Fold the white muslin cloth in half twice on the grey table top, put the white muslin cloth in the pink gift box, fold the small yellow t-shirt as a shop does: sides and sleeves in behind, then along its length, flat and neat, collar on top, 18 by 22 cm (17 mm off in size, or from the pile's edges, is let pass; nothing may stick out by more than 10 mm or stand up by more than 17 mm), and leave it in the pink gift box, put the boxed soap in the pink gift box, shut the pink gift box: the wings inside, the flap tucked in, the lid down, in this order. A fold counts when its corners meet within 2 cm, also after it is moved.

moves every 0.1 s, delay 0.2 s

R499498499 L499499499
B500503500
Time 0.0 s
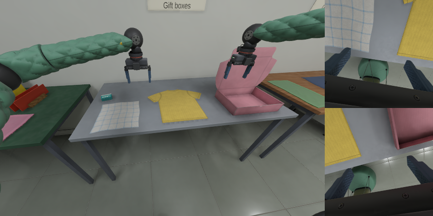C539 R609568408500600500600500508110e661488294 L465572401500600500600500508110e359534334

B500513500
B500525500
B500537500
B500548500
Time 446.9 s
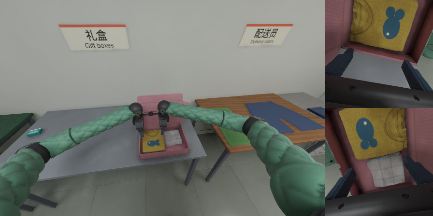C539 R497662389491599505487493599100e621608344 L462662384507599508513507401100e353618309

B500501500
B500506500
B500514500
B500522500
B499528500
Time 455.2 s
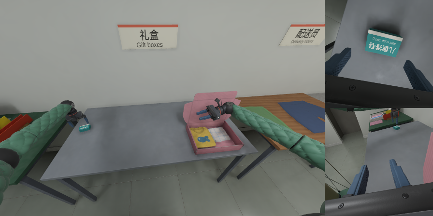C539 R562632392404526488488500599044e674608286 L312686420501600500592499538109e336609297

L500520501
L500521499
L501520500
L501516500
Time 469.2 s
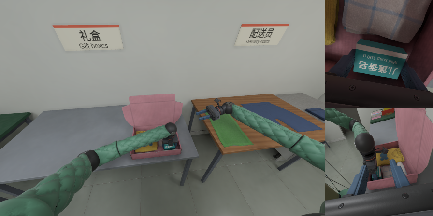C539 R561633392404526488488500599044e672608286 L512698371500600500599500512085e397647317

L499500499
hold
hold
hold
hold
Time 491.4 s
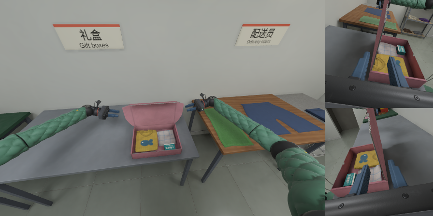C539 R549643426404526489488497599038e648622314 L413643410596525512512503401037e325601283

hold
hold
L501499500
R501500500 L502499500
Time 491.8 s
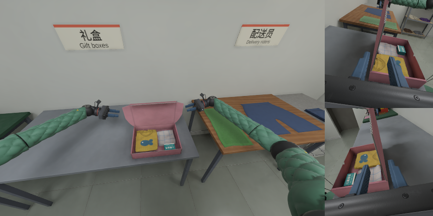C539 R549643427404526489488497599038e648622314 L413643411596526512512503401037e326601284

hold
hold
R495498498500500500494 L506498499500500500495
R488498498500500500487 L513498500500500500488
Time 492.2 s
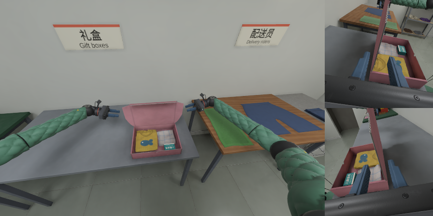C539 R549643427404526489488497599038e648622314 L414644411596526512512503401037e326601284

R481499497e488504510 L520498501
R477499496500500501491e487504510 L524498502500500500491
R476499496 L526498502
R477498496500500500496 L524498501500500500496
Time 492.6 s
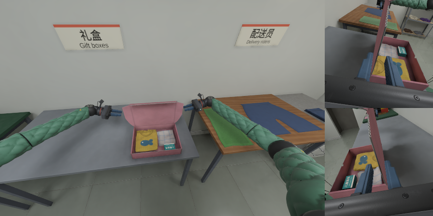C539 R541643426404526489488497599015e646623316 L421643412596526512512503401016e328602287

R482498496 L519499501
R488498497 L513499500
R495499498 L506499499
hold
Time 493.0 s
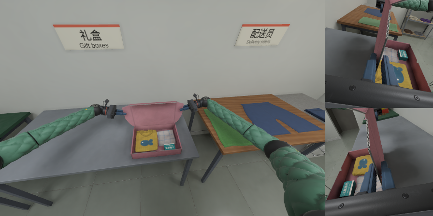C539 R534643425404526489488497599011e643624317 L429643413596525512512503401012e330604289

L501498499
R501498499500500500496 L501498499500500500496
hold
hold
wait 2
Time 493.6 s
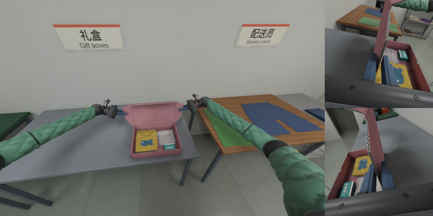C539 R533643425404526489488498599005e643624317 L429643413596525512512503401006e330604290

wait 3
R501498498 L500498498
hold
hold
L501498498
hold
R500498498500501500500 L501498498500499500500
R500498498500504500500 L501498498500496500500
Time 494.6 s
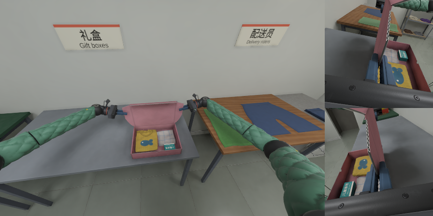C539 R533643425404526489488498599005e643624317 L429643412596525512512503401006e330604289

R501498497501508500500 L501498497500492500500
R501498495501511501500 L501498495500489500500
R501499494500514501500e511503486 L501498494500487500500
R501499494500516500500 L501499494500485499500
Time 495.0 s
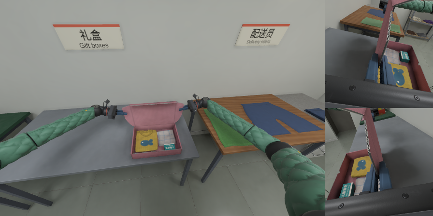C539 R533643424404526496495497600005e647625312 L429643412595526520519503402006e327603285

R500499495500517500500 L502499495500483499500
R499499495500517501500 L502499495500483500500
R499499495500517501500 L503499495500483500500
R498499495500517501500 L504499496500483499500
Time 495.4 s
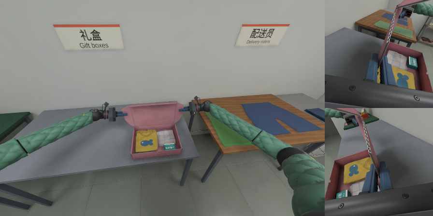C539 R533643423405526518518497598006e654624304 L430643410588525540541502409008e322602277

R498500495500517501500e511490494 L505499496500483499500
R497500495500517500500e512482499 L505499496500483500500
R497500495500516500496 L506499496500484500500
R497500496500512500500 L505499498501488499500
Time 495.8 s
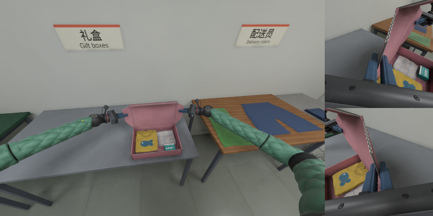C539 R533643422411525538538497592007e659621300 L430643409578524558559502419008e320600273

R497500497500508500500 L504499499501492499500
R499499499500506500504e501486510 L503500499500495500500
R494498496500503501500e495505504 L502499499499495500500
R490496495500502501500e486533493 L503499498500495500500
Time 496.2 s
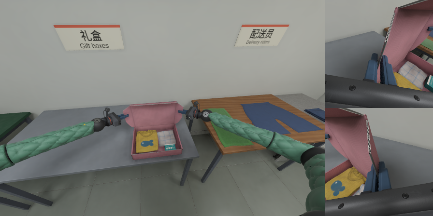C539 R532643421419524553554497584002e664611302 L431643408567523571573502431008e319597274

R493498495500503501500e479553483 L503499498500495500500
R502500498500507500500e476559476 L503499499500495500500
R504501498500510499500e474558474 L503498499500492500500
R501500497500512500500e470555476 L504498498500489500500
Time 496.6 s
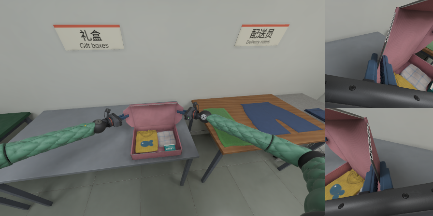C539 R530643419421523557558498581006e660625294 L432643407561524576578502437008e318593275

R498500497500514501500 L504498498500487499500
R497500497500516501500 L505498498500485499500
R497500497500517500500 L505498498500484499500
R497500497500518500500 L506498498500483500500e511507519
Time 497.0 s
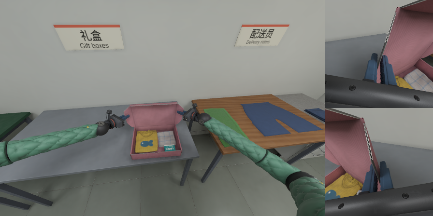C539 R531643419431524568570498572007e651642286 L433643407551524583585502448008e318591277

R497500497500518501500 L506499498500483500500e513509521
R497500497500517501500 L507499498500484499500e514511521
R498500498500515501500 L506499499500486499500
R498500498500512500500 L506499499500489500500
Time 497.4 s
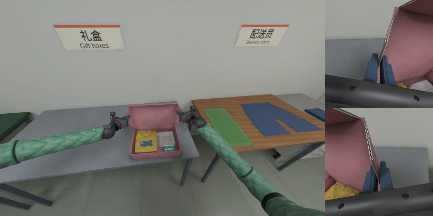C539 R529643418448523582584498554006e627667273 L434643406530523593595501469007e322593283

R499500498500509500500 L505499500500492500500
hold
L503499500
hold
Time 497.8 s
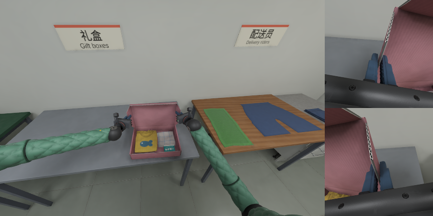C539 R528643417463523590592499538006e607679266 L436643406514523596599500486007e326597288

hold
R500501499499503499500 L503499499500498501500
R500501498499506499500 L503499499500495501500
R499501497499509500500 L504499498499493500500
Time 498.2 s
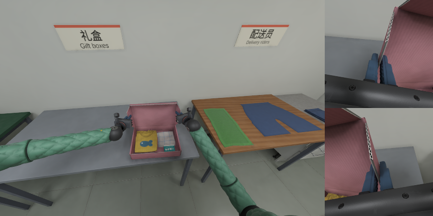C538 R529643417465523591593499536006e605680266 L436643406512523596599501487007e326598288

R499501497498512500500e454515493 L505500498499491499500
R499501496498513500500 L506500498499490499500
R499501496498513500500 L506500498498490500500
R499501497498513500500 L506500498498490500500
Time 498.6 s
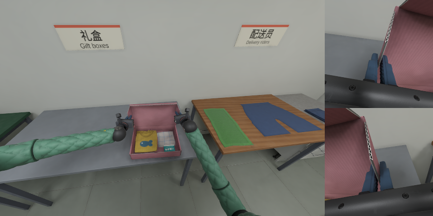C538 R528644417479525594598499522006e588685262 L437644405501525597600500499007e330601292

R499501497498513500500 L506500498498490499500e516510517
R498501496498513501500 L507500498499490499500e516510517
R498501497498513501500 L506500499499490499500e516510516
R498502497498512501500 L506500499499491499500
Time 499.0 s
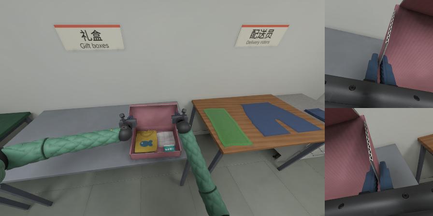C539 R527644416495527596600500505006e569689258 L438644405487527595599499514007e335605297

R499501497498510501500 L505499499499492499500
R500501498499507501500 L505499499499494499500
R501501498499505500500
R501501496500503500500 L503500498500498500500
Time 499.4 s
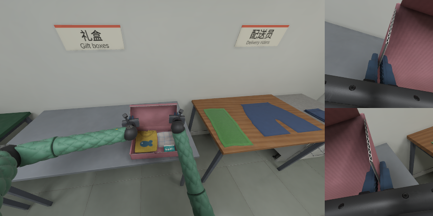C539 R527645415508529595600502491006e553689256 L440645404477529593597498525007e340609301

R501502494 L503500495
R501503491500500501500 L503502492501500499500
R501504489501500501500 L503503490
R501505488501500502500 L503504489502501499500
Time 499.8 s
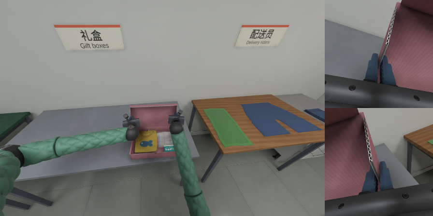C539 R527645414510528595599502489006e551689254 L440645403475529592596498527007e341610301

R501505489501500502500 L503504489502500499500
R502505489501500501500 L503504490502500499500e500503498
R502506489501500501500 L503504490
R502506489501500501500 L503505490502500499500
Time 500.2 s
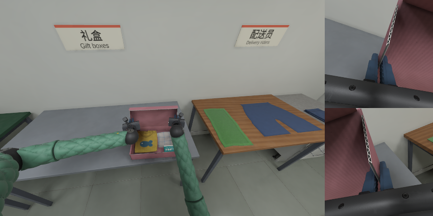C538 R527648409509527596599504489006e551690248 L441648399476527593596495526007e340612299

R501505490502500501500 L503505490
R501505489502500501500 L503505490501501499500
R501506490 L502505490502501499500
R501506490501500502500 L502506490
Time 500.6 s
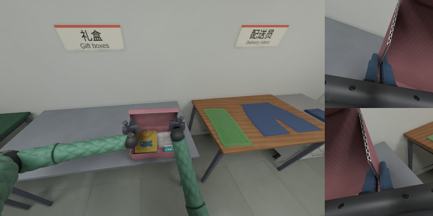C538 R527650405509525596599506489006e551691242 L441650395477525594596494526006e339614297

R501506490501499502500 L503506490502500499500
R501505492 L503504492
R501504494501500500500 L502503494
R501502496 L502501497
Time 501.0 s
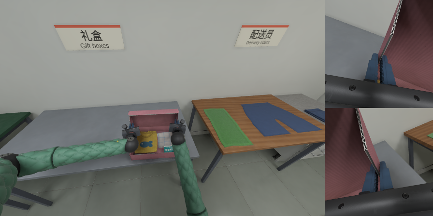C538 R527653402508524597599507490006e552691237 L441653391477523595596492525006e339616295

L501500499500501500500e500497502
hold
hold
hold
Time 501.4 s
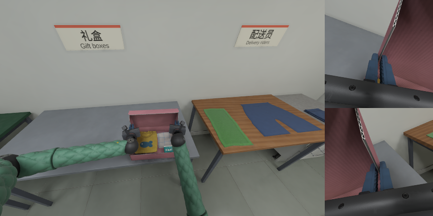C538 R527654401508523597599507490006e551691235 L441654391478523595597492525006e339616295

R499499499500499498494 L502498499
R498499499500499496500
R500498500500499497500
hold
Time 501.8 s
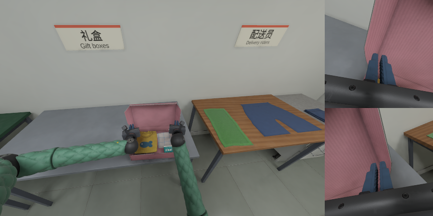C538 R527654401508523597599504491005e552691235 L442654391478523595597492524006e339616295

hold
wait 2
L501499501499500502500
L500499503499501504500
R501499499 L500498505498501503500
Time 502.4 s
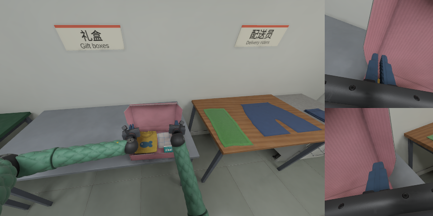C538 R527654401508523597600504491000e553691236 L441654391478523595597492524006e339615295

L499498505
L500499506498500500500
L499500506
L500499506498501500500
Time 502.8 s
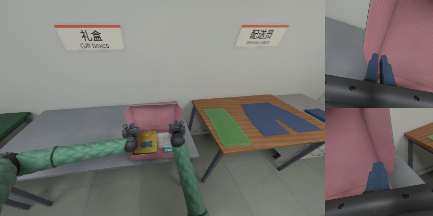C538 R527654401508523597600504491000e553691236 L441654393478525594597496524006e339615296

L500499506
L500499505
L500499503499500500500
hold
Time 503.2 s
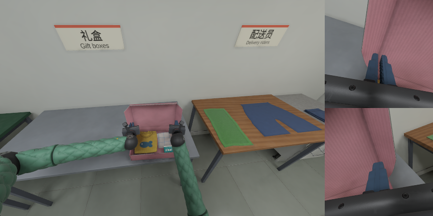C538 R527654401508523597600504491000e553691236 L440654396479527594597496523006e339614296

hold
hold
L501499499500500500494
hold
hold
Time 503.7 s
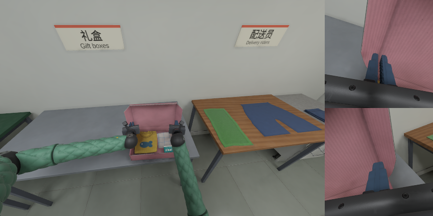C538 R527654401508523597600504491000e553691236 L440654397479528594597496523006e339614297

hold
hold
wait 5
R503496497498497499510 L500495497498503500510e494491500
R505493495495493498509 L498492494496506501509e488484496
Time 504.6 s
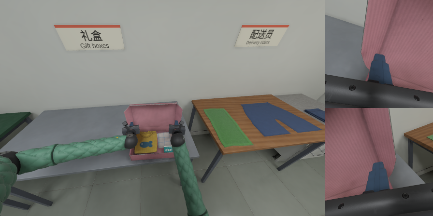C538 R527654401508523597600504491000e553691236 L440654397479528594597496523000e339614297

R508490494493490497500 L496489492494509502500e482478491
R509489494492488496505 L496488490492511502507
R509488495491486496500 L495487491491512502500
R508488497490486496510 L494488493491512502509
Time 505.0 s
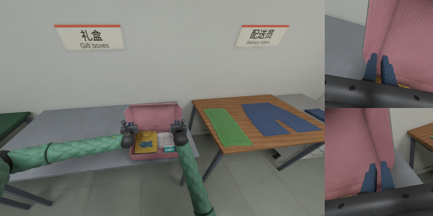C538 R528651400501529596600501499009e565691239 L439652395486533593599498516009e335608295

R508488498490486496500 L493488495491513502500
R508488498491486496504 L494487495491513503504
R508487499491486496500 L494487496491512503500
R509487499491486496503 L494487497491512502503e488469493
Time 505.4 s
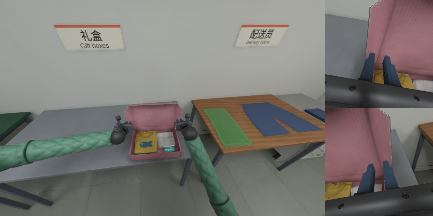C538 R531646399482543589598495522022e594686255 L436647392503546589600503496022e324593287

R509487501491486496500 L494487499491512502500
R509488502490486496503 L494486500491513502503
R508488504490487496500 L494488501491512502500
R508487506491486496500 L493487503491512502500
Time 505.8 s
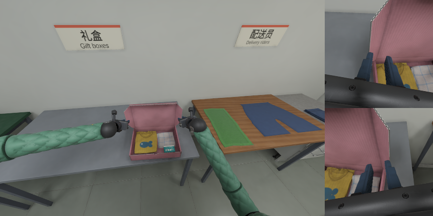C538 R534642399469555577591494541028e611677268 L433642392515557581597505478028e319582283

R507488507491486496500 L494487504491513503500
R508488509490486496505 L494486505491513503505
R508487510490486496500 L493487507490512502500
R507488511491487496500 L493488507491511502500
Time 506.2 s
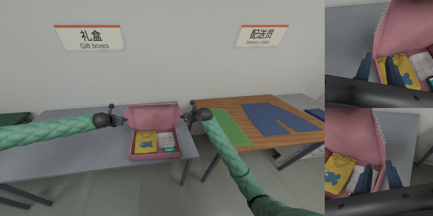C539 R537638401460565564582495557028e620670278 L430638393526566571593504463028e317573282

R506490509493490497500 L495490506493509502500
R505492506496493498500 L497492503495507501500
R502496502498496499500 L500495501e504493509
R501498499499499500500
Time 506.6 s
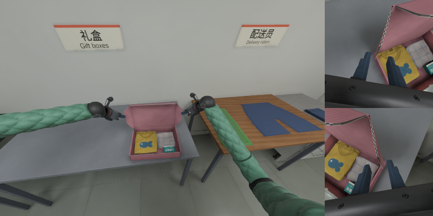C539 R539633406454576546570499572033e626659293 L427634396534575556585501447033e316563282

hold
hold
hold
hold
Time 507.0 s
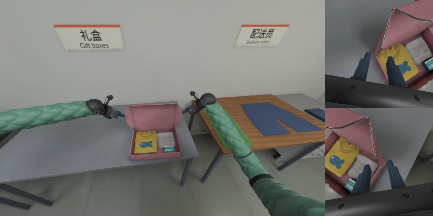C539 R540633406453576544568500573033e626658294 L427633396535576555584500446033e316562283

hold
R502499500
L502498499
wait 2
L501499499
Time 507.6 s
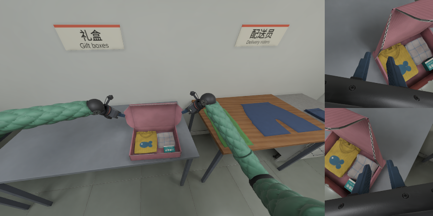C539 R540633406453576544568500573033e626658294 L427633396535576555584500446033e316562283

R499502499500501500497 L502501501500501501497
R495506499500503500500 L503505504500502500500
R493510501500504500500 L505509507500503500500
R493511505500504500494 L507512508500503500494
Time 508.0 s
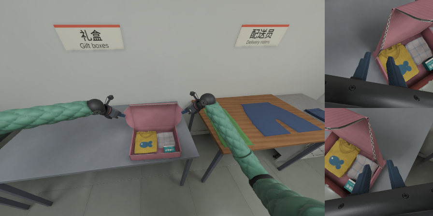C539 R539634407454576545569499572033e626659294 L427634397536576554583500445033e317562284

R494513508500503500485 L509512509500502500485
R494513508 L509513508
R494511507500501500493 L508511507500500500493
R495508505 L507508505
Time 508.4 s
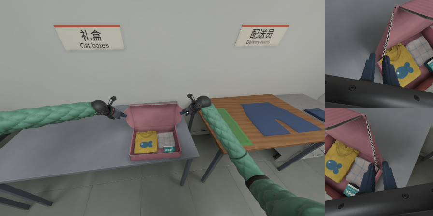C539 R536639409456577547573500569015e622661294 L429639401538576553581500442015e319564288

R497505502 L504504503
R499502500500502500500 L503501500500498500500
R500500498500504500500 L503499498500496500500
R500499497500505501500 L504498497500494500500
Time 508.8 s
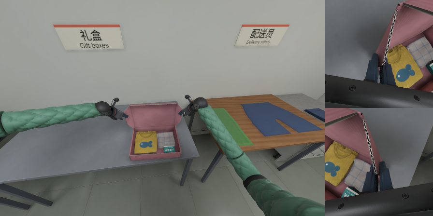C539 R534643411456577547573500568006e620662294 L431643403538576553582500442006e321566291

R499499497500507501500 L504498498500493500500e505504508
R498499497500509500500 L504498498500492501500e505503509
R497499497500510500500 L504499497500490501500e506505510
R497499497501510500500 L505499497500489500500
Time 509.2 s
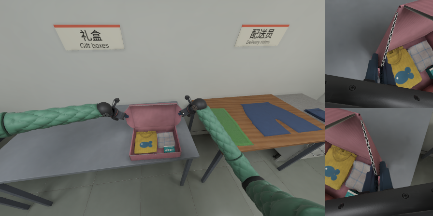C539 R533643411461577551580500560006e617664293 L432643403532576556587500451006e322568293

R498498497501511500500 L506498497501489500500
R498498497500511500500 L506498497501489500500
R497498497500511500500 L505499497500488500500
R497498497500511500500 L506499498500488500500
